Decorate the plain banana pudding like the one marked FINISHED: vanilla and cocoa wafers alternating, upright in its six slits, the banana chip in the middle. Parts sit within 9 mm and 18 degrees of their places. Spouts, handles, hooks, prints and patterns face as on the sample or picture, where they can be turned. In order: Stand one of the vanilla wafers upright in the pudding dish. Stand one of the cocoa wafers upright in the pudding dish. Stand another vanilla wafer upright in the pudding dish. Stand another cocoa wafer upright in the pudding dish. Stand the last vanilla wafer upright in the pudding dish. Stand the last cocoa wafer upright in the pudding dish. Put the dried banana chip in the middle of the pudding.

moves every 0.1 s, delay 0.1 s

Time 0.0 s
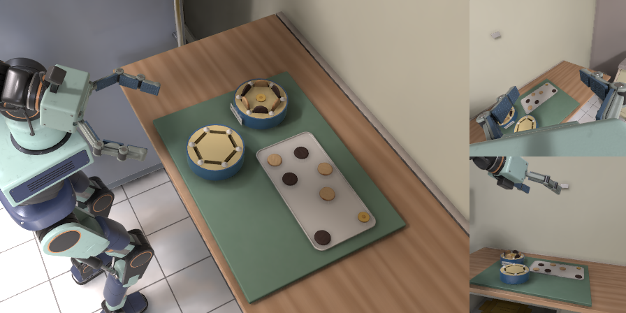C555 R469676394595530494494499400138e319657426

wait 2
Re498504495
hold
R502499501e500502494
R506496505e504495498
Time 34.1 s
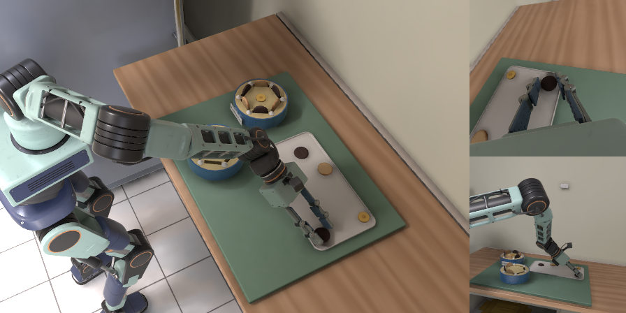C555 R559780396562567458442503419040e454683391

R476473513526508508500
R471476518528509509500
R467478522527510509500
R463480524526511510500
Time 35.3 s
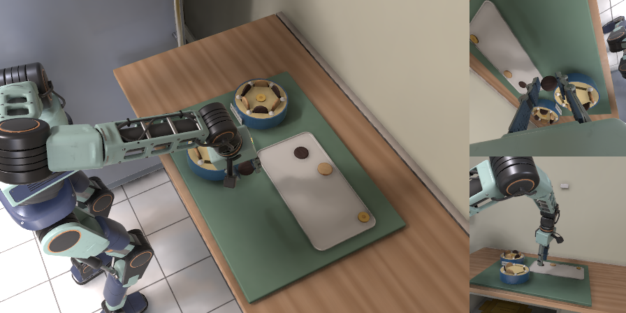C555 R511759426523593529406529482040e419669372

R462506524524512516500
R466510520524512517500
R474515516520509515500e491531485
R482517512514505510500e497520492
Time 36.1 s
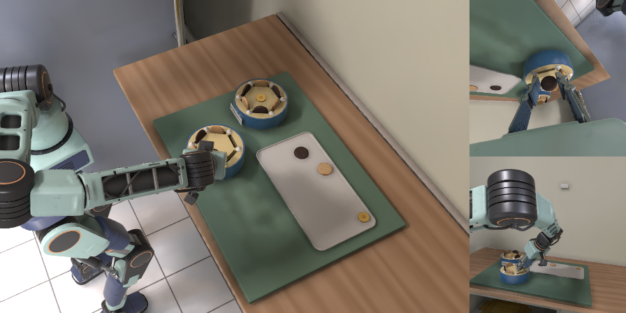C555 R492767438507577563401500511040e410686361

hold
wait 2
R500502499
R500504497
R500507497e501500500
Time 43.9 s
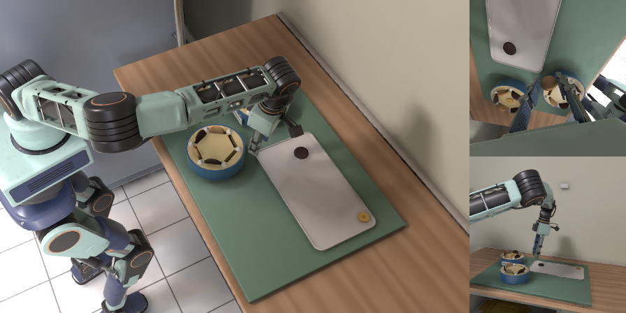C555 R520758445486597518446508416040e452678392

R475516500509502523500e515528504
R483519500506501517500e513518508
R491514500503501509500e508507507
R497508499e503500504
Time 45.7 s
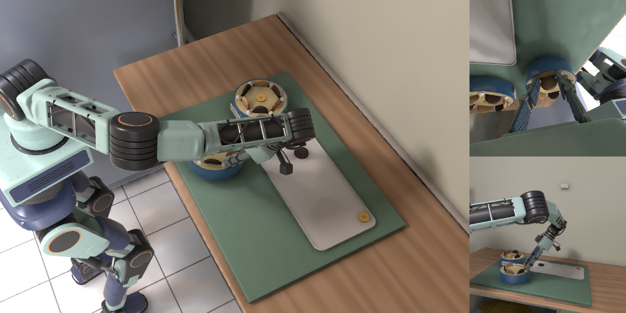C555 R508771445455583533441500419044e459691394

hold
hold
hold
R502495499499500499500
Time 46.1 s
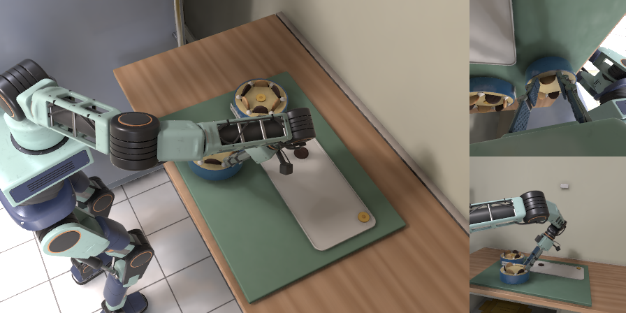C555 R508771445455583533441500419044e459691394

R505488499499499496500
R511482501497495487500
R519479503495491478500
R527480508493488471500
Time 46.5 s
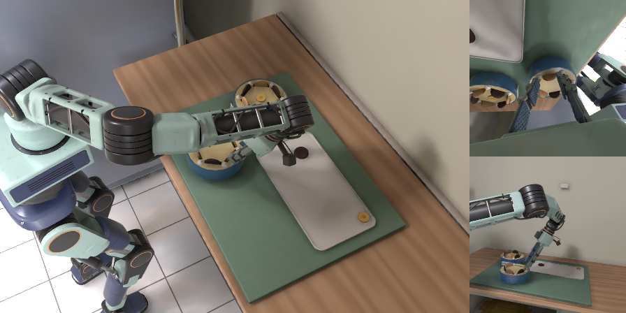C555 R512765445465589528446505416044e457686393

R532487510493487469507
R536495512493486469500
R538500512492487470500e490477506
R538506513492487469500e492479508
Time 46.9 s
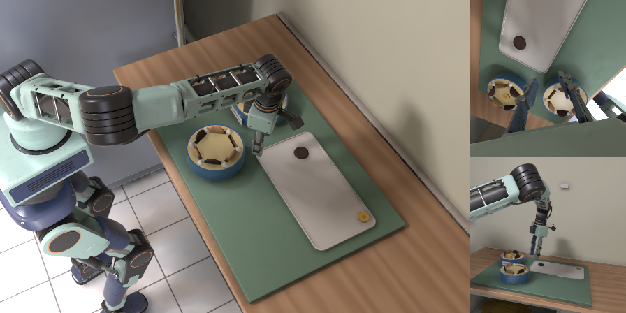C555 R526761449505599514468515406051e450673394

R536510514492488469500
R528512511493491473500
R522512509494492476500e498480518
R517512506495493478500e501483520
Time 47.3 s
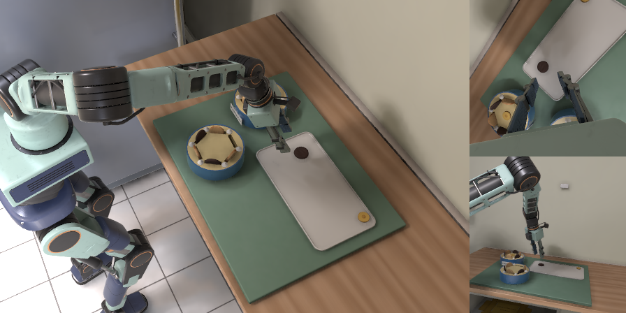C555 R541765455547588506492511401051e448662401

R512514505495494480500e505497511
R509515504495495482500e509520491
R509514504495496482500e512537477
R511513504496497483500
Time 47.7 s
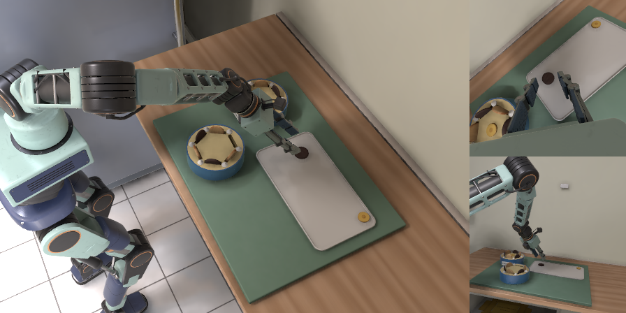C555 R545771457567574505502505400051e451664402

R512517504497497485500
R509518504498498489500
R506512502499499494500
R502505500
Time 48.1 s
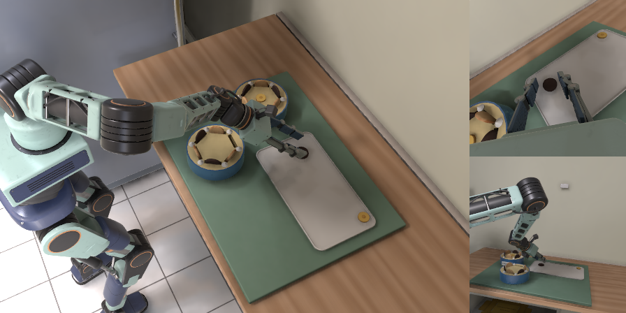C555 R549778459580560505506500400051e456682395

hold
hold
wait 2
R502503501
R504507501
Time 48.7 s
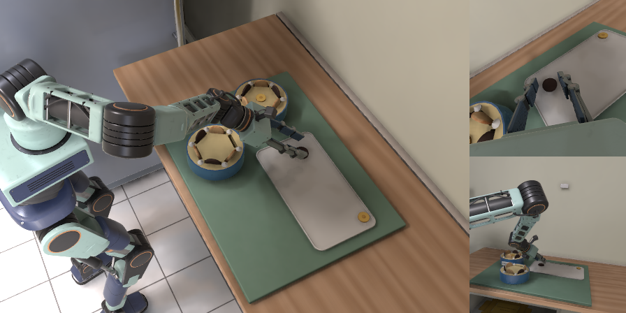C555 R549778458580560505506500400051e457684395

R504512501500500501500
R503514500
R501510500
R500506500
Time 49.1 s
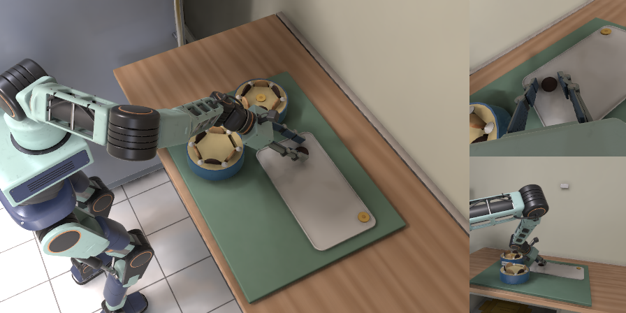C555 R551783459580560505506500400051e459688395

hold
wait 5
R500500500
hold
hold
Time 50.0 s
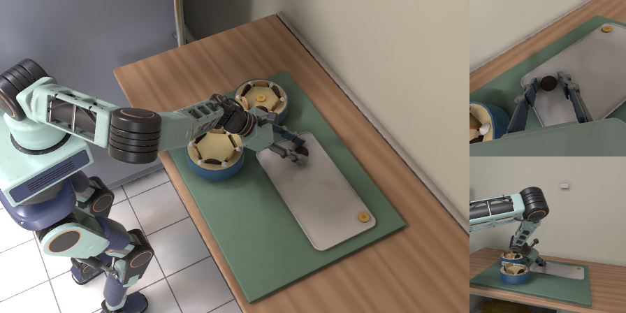C555 R551784459580560505506500400051e459689395

R500500500499500500489
hold
R500500500500500500500
hold
hold
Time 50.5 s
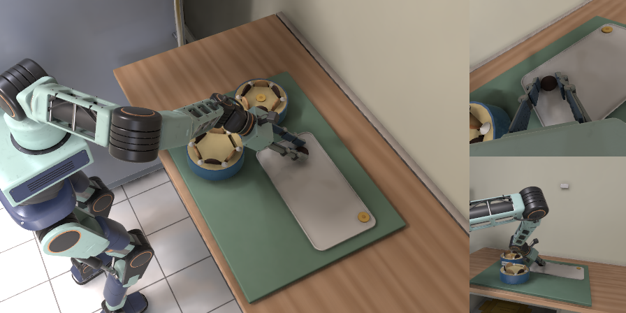C555 R551784459580560504506500400040e459689395

hold
R499494500500500501500
R498488500498500503500
R495481500494501509500
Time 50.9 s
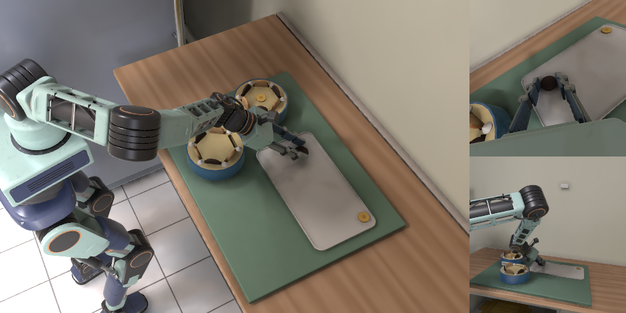C555 R551782459579561504506499400040e459687395

R491476501491501516500e495446535
R487473502490501520500e492452532
R483474503489500522500e494472520
R478475504489499524500e497485514
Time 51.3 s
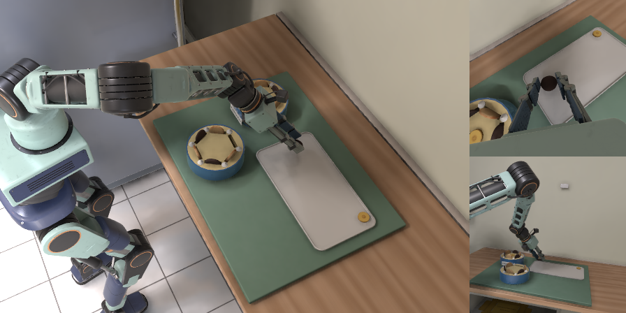C555 R546772459563578494506488401040e457669406

R471476504489497527500e501491514
R463476504489496530500
R458479504490495533500
R457484504492495535500
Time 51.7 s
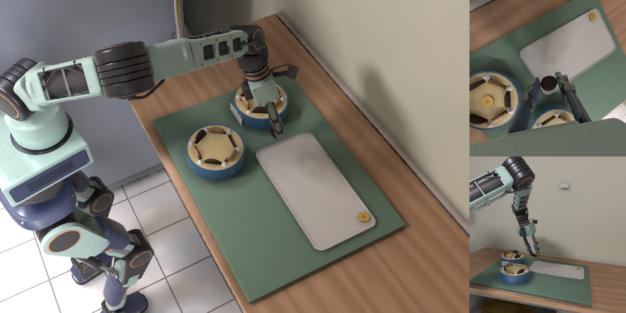C555 R533762461528594483518477404040e456664412

R460491503494495536500
R464498502496496537500
R471505501498497537500e529539531
R478511501499498535500e528545535
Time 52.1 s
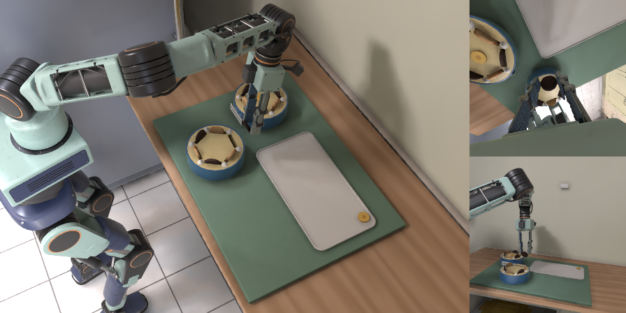C555 R515759462472593476537487408040e468676424

R484516501500499528500
R488518500500500520500
R493515498499500511500
R498509499
